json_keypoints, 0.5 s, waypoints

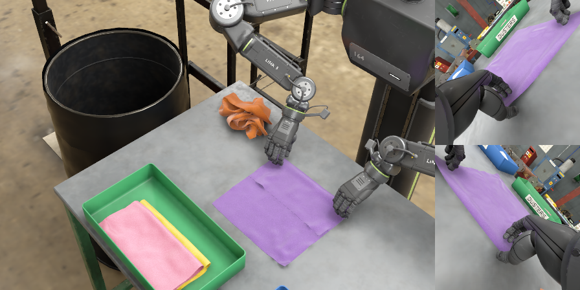R 383 -73 834, 7 2 -100, 96 26 7, 27, tips 13 19 105, 18 59 105, 4 59 105, -10 60 103, -23 61 91. L 383 152 833, 6 -2 -100, -96 26 -7, 28, tips 13 -19 104, 18 -59 106, 3 -59 105, -11 -60 102, -23 -61 92. Base. Camera 1194 598 1975, -45 -53 -72, -75 66 -1
{"right": {"points": [375.1, -75.1, 953.6, 360.2, -79.0, 832.2, 405.8, -66.7, 835.4], "thumb": [13.0, 19.1, 104.6], "index": [17.7, 58.7, 105.0], "middle": [3.6, 59.3, 105.3], "ring": [-10.1, 59.9, 102.5], "little": [-23.2, 61.4, 91.3]}, "left": {"points": [375.7, 154.1, 953.1, 360.4, 157.9, 831.8, 406.3, 145.4, 835.0], "thumb": [12.7, -18.9, 104.1], "index": [17.7, -59.3, 105.6], "middle": [3.4, -59.1, 105.2], "ring": [-10.6, -59.7, 102.3], "little": [-23.2, -61.3, 91.5]}, "base": [0.0, 0.0, 0.000]}

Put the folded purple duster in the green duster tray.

{"right": {"points": [375.5, -75.4, 952.0, 369.1, -77.1, 831.2, 398.2, -69.2, 833.4], "thumb": [13.1, 28.5, 104.8], "index": [17.7, 50.6, 105.7], "middle": [3.6, 49.5, 105.4], "ring": [-10.0, 48.2, 102.5], "little": [-23.3, 52.0, 91.3]}, "left": {"points": [375.5, 154.1, 951.5, 368.2, 155.8, 830.7, 398.5, 147.6, 832.9], "thumb": [12.5, -25.0, 104.2], "index": [17.7, -47.0, 105.3], "middle": [3.4, -49.5, 105.3], "ring": [-10.6, -49.8, 102.3], "little": [-23.4, -51.4, 91.6]}}
